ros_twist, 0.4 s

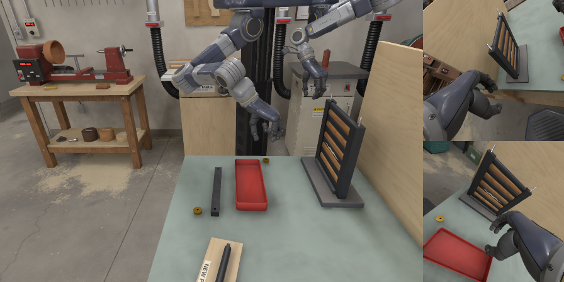R 387 -347 204, 0 -1 -100, 54 84 -1, 36, tips 15 21 124, 23 72 125, 7 72 125, -10 40 65, -21 40 59. L 253 3 248, -1 0 -100, -100 0 1, 33, tips 15 -23 124, 23 -71 125, 6 -70 125, -10 -41 66, -22 -39 59. Base. Camera 944 -838 578, -78 42 -47, 48 87 -3

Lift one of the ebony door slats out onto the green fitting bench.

right_twist: {linear: {x: 0.079, y: 0.184, z: 0.120}, angular: {x: 0.00, y: 0.00, z: 0.00}}
right_gripper: {position: 0.036}
right_thumb: {thumb_x: 0.000, thumb_y: 0.000, thumb_z: 0.000}
right_index: {index_x: 0.000, index_y: 0.000, index_z: 0.000}
right_middle: {middle_x: 0.000, middle_y: 0.000, middle_z: 0.000}
right_ring: {ring_x: 0.000, ring_y: 0.000, ring_z: 0.000}
right_little: {little_x: 0.000, little_y: 0.000, little_z: 0.000}
left_twist: {linear: {x: 0.000, y: 0.000, z: 0.000}, angular: {x: 0.00, y: 0.00, z: 0.00}}
left_gripper: {position: 0.034}
left_thumb: {thumb_x: 0.000, thumb_y: 0.000, thumb_z: 0.000}
left_index: {index_x: 0.000, index_y: 0.000, index_z: 0.000}
left_middle: {middle_x: 0.000, middle_y: 0.000, middle_z: 0.000}
left_ring: {ring_x: 0.000, ring_y: 0.000, ring_z: 0.000}
left_little: {little_x: 0.000, little_y: 0.000, little_z: 0.000}
cmd_vel: {linear: {x: 0.000, y: 0.000}, angular: {z: 0.000}}
